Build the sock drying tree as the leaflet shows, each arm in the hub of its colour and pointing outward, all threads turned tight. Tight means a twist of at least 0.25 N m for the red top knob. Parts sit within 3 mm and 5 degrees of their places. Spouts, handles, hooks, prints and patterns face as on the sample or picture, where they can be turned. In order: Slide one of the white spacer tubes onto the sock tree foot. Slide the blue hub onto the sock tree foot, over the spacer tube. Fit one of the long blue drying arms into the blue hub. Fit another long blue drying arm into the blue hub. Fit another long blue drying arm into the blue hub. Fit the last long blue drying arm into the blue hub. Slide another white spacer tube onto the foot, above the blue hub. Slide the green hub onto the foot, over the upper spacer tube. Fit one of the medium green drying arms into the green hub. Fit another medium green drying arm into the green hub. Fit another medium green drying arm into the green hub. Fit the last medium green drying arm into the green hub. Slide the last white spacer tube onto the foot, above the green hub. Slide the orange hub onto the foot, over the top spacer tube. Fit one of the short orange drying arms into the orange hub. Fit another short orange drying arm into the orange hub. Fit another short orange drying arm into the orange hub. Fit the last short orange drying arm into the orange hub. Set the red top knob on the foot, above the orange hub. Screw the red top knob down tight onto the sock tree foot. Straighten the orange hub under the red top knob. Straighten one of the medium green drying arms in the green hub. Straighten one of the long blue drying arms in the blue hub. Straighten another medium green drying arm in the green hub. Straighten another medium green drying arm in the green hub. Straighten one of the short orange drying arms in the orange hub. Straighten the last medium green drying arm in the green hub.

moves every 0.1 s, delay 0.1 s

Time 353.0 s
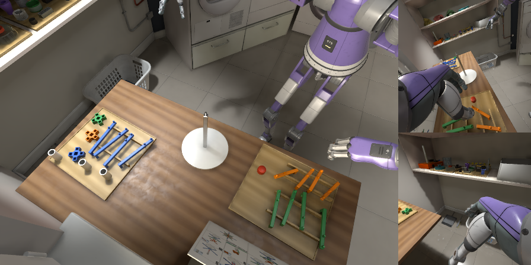C559 R466664513482584449406500534096t515488623i521606624m504606625r487607622e557580540 L605652322499596527593510465045t515483624i521423625m504423625r488422622e675637344

hold
hold
B501499501
B502496503
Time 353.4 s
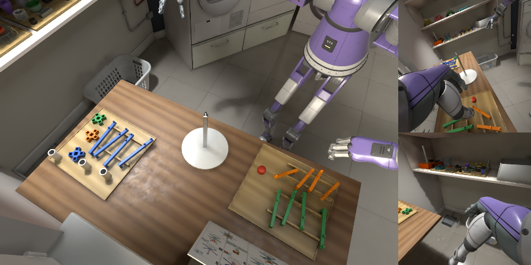C559 R466663513482584449406500534096t515488623i521606624m504606625r487607622e557580539 L605651322499596526593510465045t515483624i521423625m504423625r488422622e675637344

B504493506
B505489509
B507486512
B509483515
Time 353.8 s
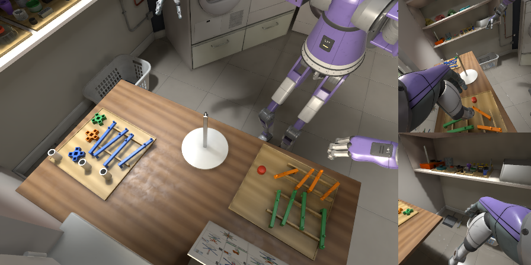C559 R462663511483584448405500532096t515488623i521606624m504606625r487607622e553580539 L605651322498596526594511467045t515483624i521423625m504423625r488422622e674637346

B510481517
B511479519
B513476521
B514474523
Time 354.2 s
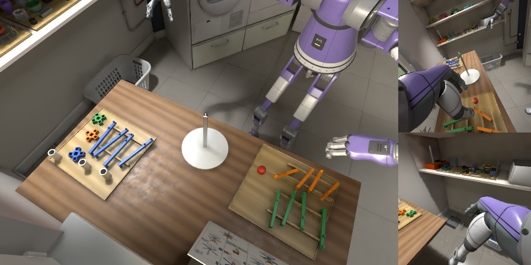C559 R451663505485584448404500527096t515488623i521606624m504606625r487607622e541580538 L603651324497597526595511472045t515483624i521423625m504423625r488422622e672637350

B516471525
B517469527
B518467529
B518465530
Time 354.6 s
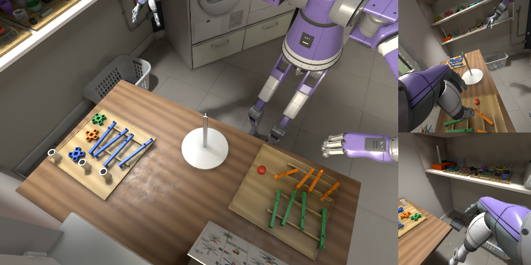C559 R435663495489584447402500520096t515488623i521606624m504606625r487607622e524580534 L601651326495597526597511479045t515483624i521423625m504423625r488422622e667637357

B519464532
B521462533
B522461535
B522460535
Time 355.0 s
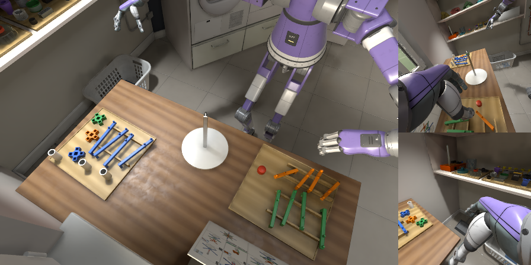C559 R417663481494584446401500511096t515488623i521606624m504606625r487607622e502580529 L597651328493597525599511488045t515483624i521423625m504423625r488422622e661637365

B522459536
B523459536
B523459536
B523459537
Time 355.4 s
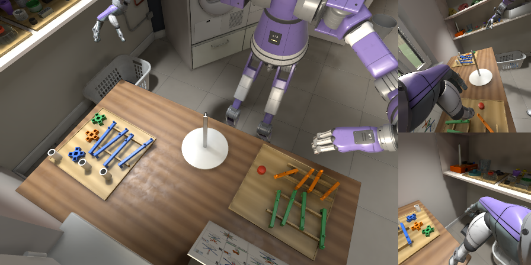C559 R399663464500584446400500500096t515488623i521606624m504606625r487607622e478580520 L594651330490597524599511498045t515483624i521423625m504423625r488422622e653637373

B523459537
B522459536
B522459536
B521461534
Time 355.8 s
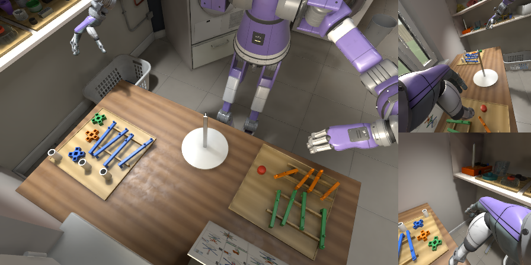C559 R380663441506584446401500489096t515488623i521606624m504606625r487607622e450580505 L589651331487597523599511510045t515483624i521423625m504423625r488422622e642637382

B522461534
B520464532
B519465531
B518466530
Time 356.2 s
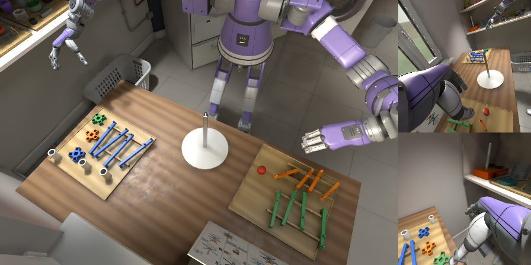C559 R368663424511584447402500480096t515488623i521606624m504606625r487607622e434580495 L585651332486597522598510518045t515483624i521423625m504423625r488422622e635637386

B518467529
B517470527
B515472525
B513475522
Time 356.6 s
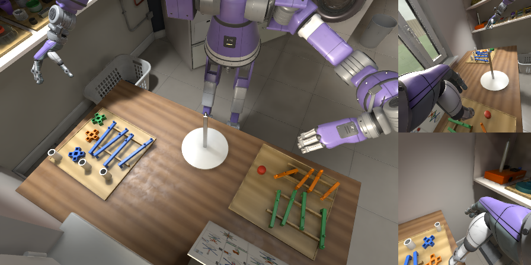C559 R358663407515584448404500473096t515488623i521606624m504606625r487607622e418580482 L582651332484597521596510526045t515483624i521423625m504423625r488422622e627637391

B512477520
B511479518
B509482515
B508485513
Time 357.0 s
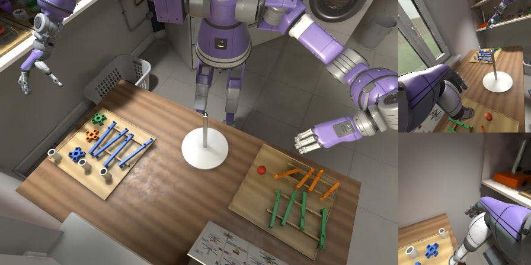C559 R352663394518584449406500467096t515488623i521606624m504606625r487607622e407580473 L580651333483597520594511531045t515483624i521423625m504423625r488422622e622637393

B506488510
B505491508
B503494505
hold
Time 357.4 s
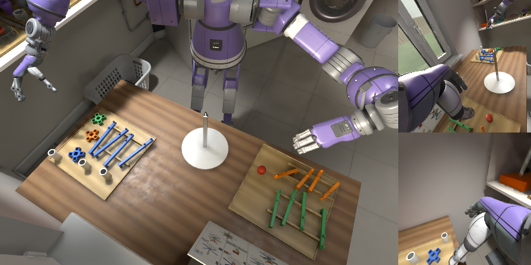C559 R349663388519584449406500465096t515488623i521606624m504606625r487607622e401580467 L579651333482597519594511534045t515483624i521423625m504423625r488422622e618637395

hold
hold
hold
hold
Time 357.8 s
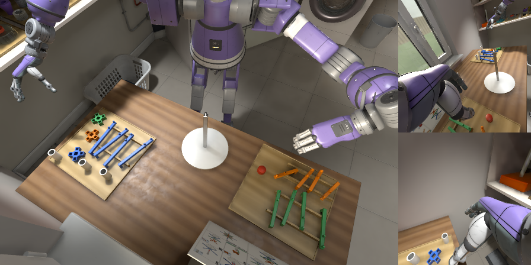C559 R349663388519584449407500464096t515488623i521606624m504606625r487607622e401580467 L579651333482597519594511534045t515483624i521423625m504423625r488422622e618637395

hold
Ri499500500m500496500
Ri497500500m500476497r500484501
Ri496500500m501449480r500456492
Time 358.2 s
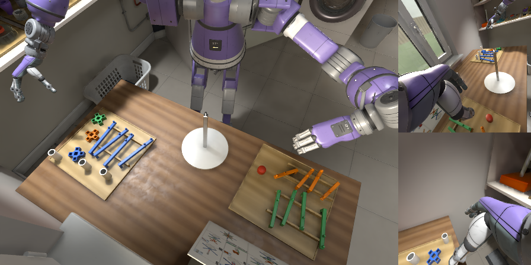C559 R349663388519584449407500464096t515488623i521606624m504604625r487606622e401580467 L579651333482597519594511534045t515483624i521423625m504423625r488422622e618637395

Ri495500500m502445456r502438465
Rm502465456r503452448
Rm501487473r503478457
Rr501496479
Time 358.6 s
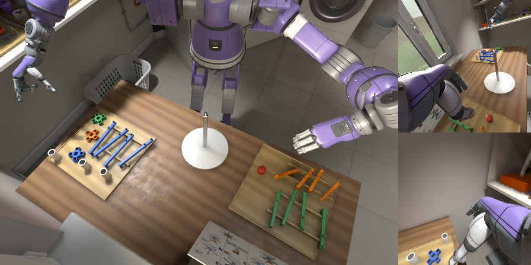C559 R349663388519584449407500464072t515488623i515605624m506545582r490541581e401580467 L579651333482597519594511534045t515483624i521423625m504423625r488422622e618637395

Rm500499495r500499493
Rr500500496
hold
hold
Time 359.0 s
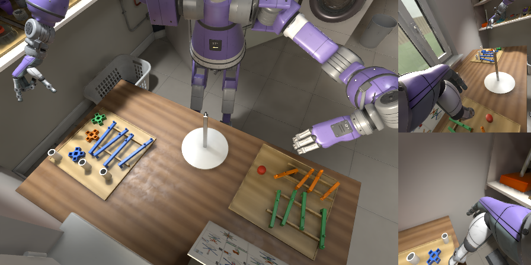C559 R349663388519584449407500464072t515488623i515605624m506544575r490540567e401580467 L579651333482597519594511534045t515483624i521423625m504423625r488422622e618637395

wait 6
R501506498500503500500t500504501i500490502
R501514495500506500500t500510502i500484502
R502527490500509500500t500511501i500484501
R502537485500512500500t500513500i500488500
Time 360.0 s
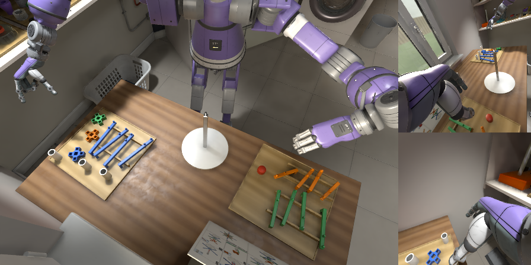C559 R349666387517584448405500468063t515492624i515596626m506544575r490540567e399582468 L579651333482597519594511534045t515483624i521423625m504423625r488422622e618637395

R501546479500512500500t500510500i500489500
R499550475500509500500t500511500i500489500
R496552472500502500500t500512500i500495500
R491550471500495501500t500506500i500500499
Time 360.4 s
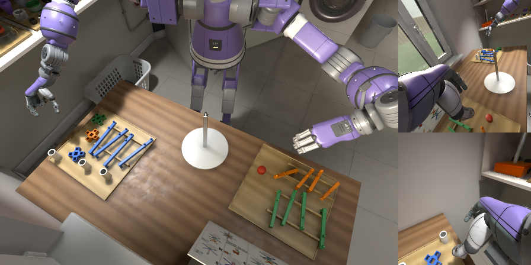C559 R349683379510584447402501483041t515506625i515581626m506544575r490540567e392605469 L579651333482597519594511534045t515483624i521423625m504423625r488422622e618637395

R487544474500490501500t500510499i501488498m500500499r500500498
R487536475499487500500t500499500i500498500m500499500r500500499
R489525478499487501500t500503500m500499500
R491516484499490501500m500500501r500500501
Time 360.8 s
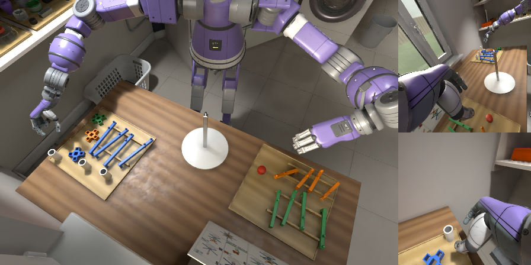C559 R346701368517584449404501471027t515516624i516572624m506544574r490540565e392636464 L579651333482597519594511534045t515483624i521423625m504423625r488422622e618637395

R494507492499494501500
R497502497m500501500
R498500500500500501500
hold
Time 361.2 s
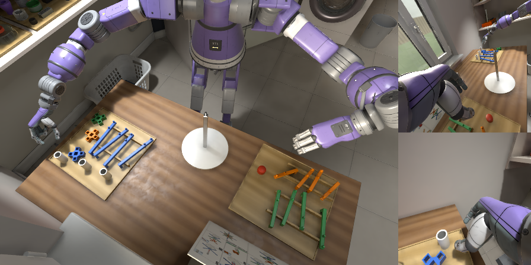C559 R344706364521584450408501462029t515517624i515577625m506543575r490540566e394643458 L579651333482597519594511534045t515483624i521423625m504423625r488422622e618637395

hold
R503500495
R507502489
R512504480
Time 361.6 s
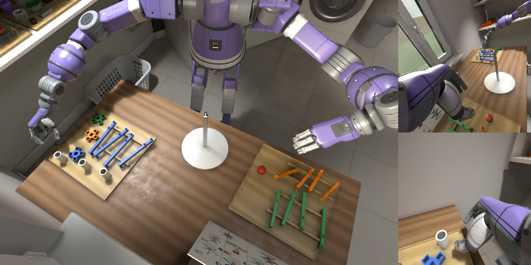C559 R344706363521584450407500462029t515517624i515577625m506544574r490540566e395644458 L579651333482597519594511534045t515483624i521423625m504423625r488422622e618637395

R514507474
R514511475
R512515480
R507518489
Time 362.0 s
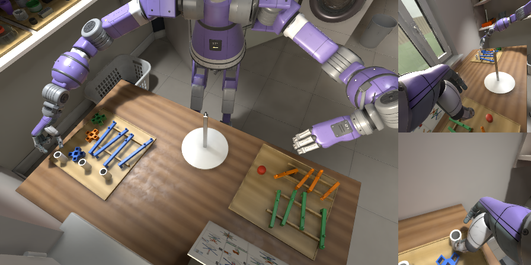C559 R351709353521584450407500462029t515517624i515577625m506544574r490540566e398650450 L579651333482597519594510534045t515483624i521423625m504423625r488422622e618637395

R503518495
R500514499
R500508500
R499503501
